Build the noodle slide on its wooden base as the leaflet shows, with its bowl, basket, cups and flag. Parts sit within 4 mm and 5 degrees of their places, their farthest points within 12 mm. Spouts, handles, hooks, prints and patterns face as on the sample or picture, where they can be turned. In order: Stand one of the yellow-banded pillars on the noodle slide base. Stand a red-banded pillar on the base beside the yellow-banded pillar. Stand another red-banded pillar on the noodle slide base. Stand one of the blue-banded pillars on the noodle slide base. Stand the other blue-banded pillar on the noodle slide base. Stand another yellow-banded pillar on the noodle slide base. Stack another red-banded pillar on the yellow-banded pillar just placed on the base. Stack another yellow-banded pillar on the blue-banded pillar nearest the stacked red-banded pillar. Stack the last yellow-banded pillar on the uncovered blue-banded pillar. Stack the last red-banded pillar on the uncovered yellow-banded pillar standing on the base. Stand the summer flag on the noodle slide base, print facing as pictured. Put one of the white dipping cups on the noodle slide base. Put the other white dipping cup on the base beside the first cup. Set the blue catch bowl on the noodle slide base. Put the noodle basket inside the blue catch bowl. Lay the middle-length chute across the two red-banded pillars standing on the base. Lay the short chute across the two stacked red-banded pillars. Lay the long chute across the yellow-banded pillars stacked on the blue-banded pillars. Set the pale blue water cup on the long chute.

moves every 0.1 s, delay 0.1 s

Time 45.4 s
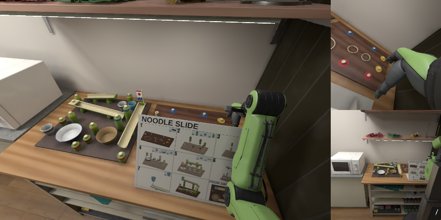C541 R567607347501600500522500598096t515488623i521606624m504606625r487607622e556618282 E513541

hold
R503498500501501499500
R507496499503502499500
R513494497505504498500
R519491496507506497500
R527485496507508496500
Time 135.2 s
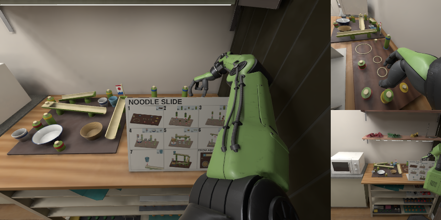C540 R541606405482592465422508562048t515515625i524578625m506578625r490540566e558548340 E451539

R500500499500500500500e500500500
Re499504500
hold
R499499500500500500500
hold
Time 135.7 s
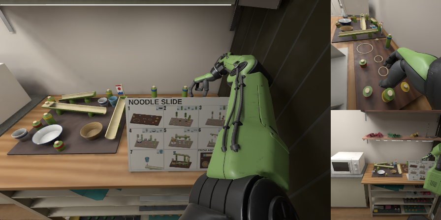C540 R541606405482592465422508562048t515515625i524578625m506578625r490540566e559548340 E451539

R500497499
R500490500e499492500
R499482500e499483500
R499477499e499478500
R500478499e500478500
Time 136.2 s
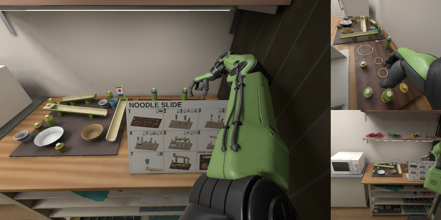C540 R540605405482592465422508561048t515515625i524578625m506578625r490540566e558548340 E451539

R500482500e500480500
R500490500e500488500
hold
hold
hold
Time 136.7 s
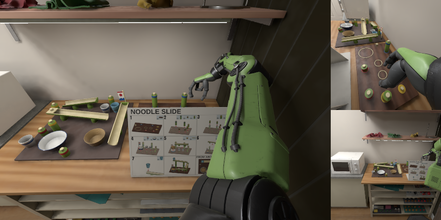C540 R541606405482592465422508562048t515515625i524578625m506578625r490540566e558548340 E451539

hold
hold
B500500506
B500500517
B500500529
R497500500 B500500539
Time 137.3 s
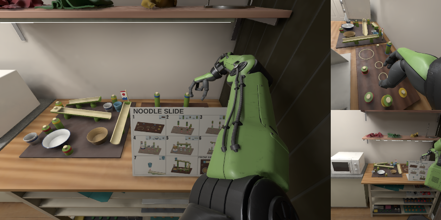C540 R540606405482592465422508562048t515515625i524578625m506578625r490540566e558548340 E451539

B500500548
B500500557
B500500564
R498500500 B500500570
B500500574
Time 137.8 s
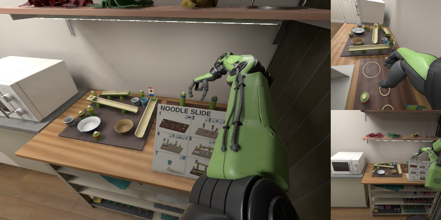C540 R540606405482592465422508562048t515515625i524578625m506578625r490540566e558548340 E451539

B500500577
R499499499 B500500578
B500500577
B500500575
B500500572
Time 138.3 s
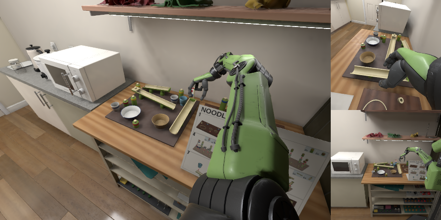C540 R540606405482592465422508561048t515515625i524578625m506578625r490540566e558548340 E451539

B500500567
B500500560
R501500499 B500500551
B500500542
R502500499 B500500532
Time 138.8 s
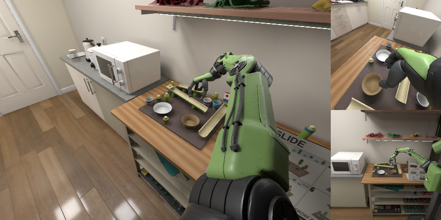C540 R540606405482592465422508561048t515515625i524578625m506578625r490540566e560548339 E451539

B500500522
R501499500 B500500511
R502499500 B503500502
B510500498
B519500496
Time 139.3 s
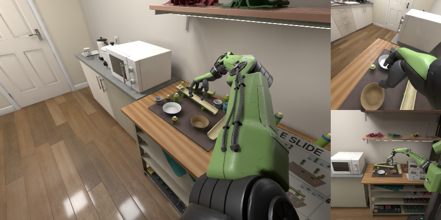C540 R540606405482592465422508562048t515515625i524578625m506578625r490540566e558548340 E451539

B528500494
B537500493
B545500492
B552499490
B557499488
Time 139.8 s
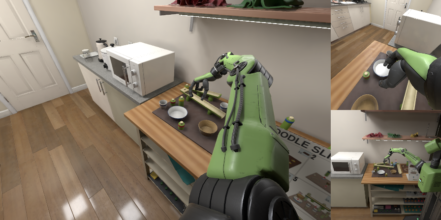C540 R540606405482592465422508562048t515515625i524578625m506578625r490540566e558548340 E451539

B562499490
B566499490
B568499489
B568499489
B567499489
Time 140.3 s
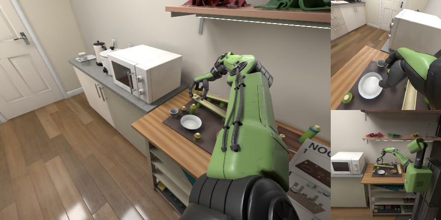C540 R541606405482592465422508562048t515515625i524578625m506578625r490540566e559548340 E451539

B565499488
B562499489
B558499491
B552500492
B545500493
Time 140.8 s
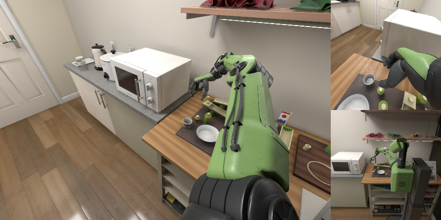C540 R541606405482592465422508562048t515515625i524578625m506578625r490540566e559548339 E451539

B537500493
B529500494
B520500496
B510500497
B503500496
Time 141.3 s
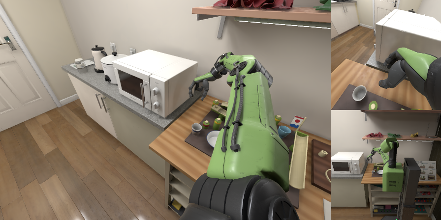C540 R541606405482592465422509562048t515515625i524578625m506578625r490540566e559548339 E451539

B503500488
B506500476
R500501500 B510500464
R501501501 B513499453
B515499444
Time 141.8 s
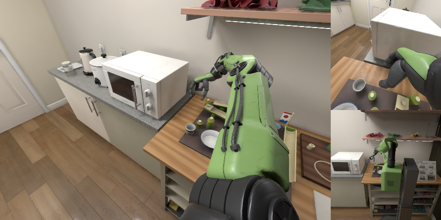C540 R541606405482592465422508562048t515515625i524578625m506578625r490540566e557548340 E451539

B517499437
R501499499 B519499432
B521498426
R500500500 B521498424
B521498426
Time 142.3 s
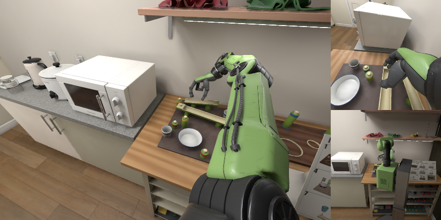C540 R541606405482592465422508562048t515515625i524578625m506578625r490540566e556548340 E451539

B520499429
B519499433
B517499438
B515499445
B512499455
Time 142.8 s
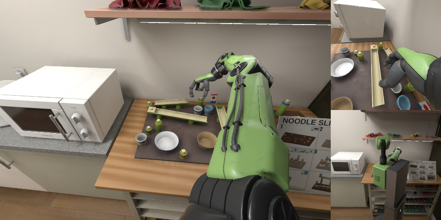C540 R541606405482592465422508562048t515515625i524578625m506578625r490540566e557548340 E451539

R499500500 B509499466
B506499478
R498499500 B503499490
R497499500
hold
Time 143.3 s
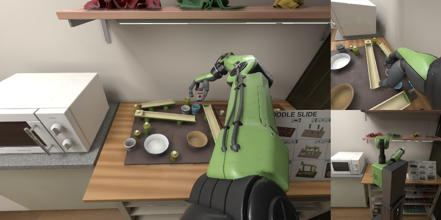C540 R541606405482592465422508562048t515515625i524578625m506578625r490540566e559548340 E451539

hold
hold
R492506505500505500500
R482512511500510499500
R475516514499514499500
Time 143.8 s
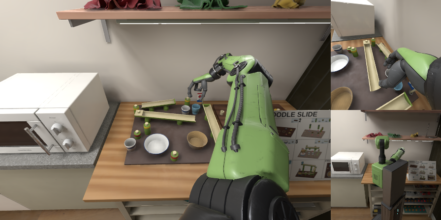C540 R536608407480592466426509567048t515515625i524578625m506578625r490540566e558548340 E451539

R472518515500517500500
R471519515501518501500
R471518514502518502500
R472516512504517504500
R474514510506516506500
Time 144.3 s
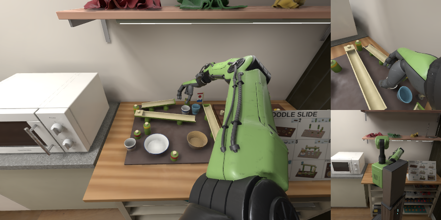C540 R520618415468591476451506587048t515515625i524578625m506578625r490540566e557546340 E451539

R478512508506516507500
R482509505507515508500
R485507503508514509500
R487505502509514509500
R488503500509514509500
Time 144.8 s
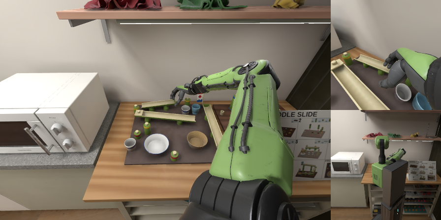C540 R510623419450587500478488597048t515515625i524578625m506578625r490540566e564549337 E451539

R490502499508514509500
R491501498508514509500
R492500496508514509500
R492500495507515509500
R492499495506515508500
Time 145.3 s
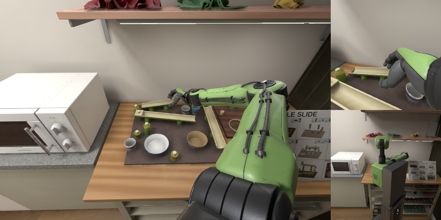C540 R504623418440575527508473596048t515515625i524578625m506578625r490540566e574563331 E451539

R492499495505516507500
R492499495504517507500
R490500496503517507500
R488501496501517506500
R485501497498517504500
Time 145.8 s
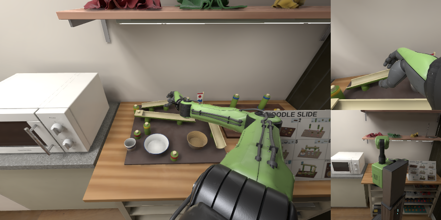C540 R499622416443566550541470586048t515515625i524578625m506578625r490540566e573589325 E451539

R483500498495517502500
R480500498492515500500
R479499498489513498500
R477498499486510496500
R475496500484506494500
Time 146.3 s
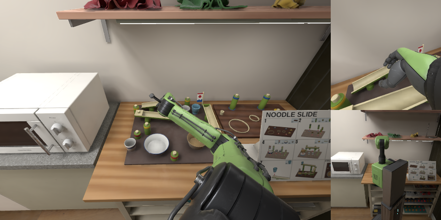C540 R490623415457573552562482577048t515515625i524578625m506578625r490540566e555609324 E451539

R471494501484502493500
R469491502484498494500
R466489502485493494500
R464488503488489494500
R462488504491486495500
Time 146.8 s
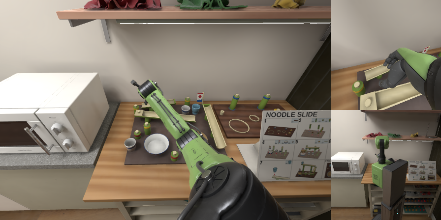C540 R473619415466590527557498582048t515515625i524578625m506578625r490540566e523610330 E451539

R460490505494484496500
R463496506498484497500
R469504507500486498500
R480513505501491498500
R490518503501495499500
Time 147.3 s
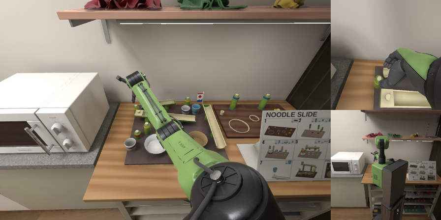C540 R454619417467594510532501595048t515515625i524578625m506578625r490540566e503602333 E451539

R496514501
hold
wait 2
R500499500500500500500
R501501500
R501510500
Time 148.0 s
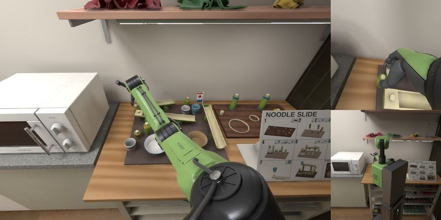C540 R453623417467594510530500595048t515515625i524578625m506578625r490540566e503603332 E451539

R500520500
R500523500500499500500
R500522500
R500518500
R500513500
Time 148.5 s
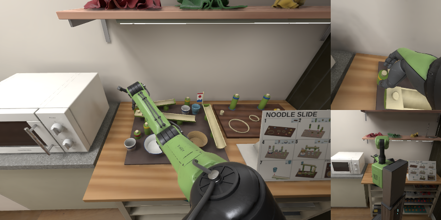C540 R453632418467594510530500596048t515515625i524578625m506578625r490540566e504606330 E451539

R500507500
hold
hold
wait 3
R499500501
hold
